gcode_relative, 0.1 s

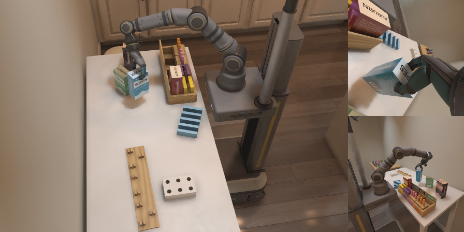R 517 -15 197, 22 14 -96, -51 86 1, 47, tips 13 10 105, 18 69 106, 3 70 105. Base. Camera 529 1256 1373, -9 -64 -76, -99 14 1

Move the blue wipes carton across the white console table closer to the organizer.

G91 G1 X0.0 Y1.1 Z0.0 A-0.2 B0.0 C0.0 S32.3
M100 (base) 0.0 0.7 0.0
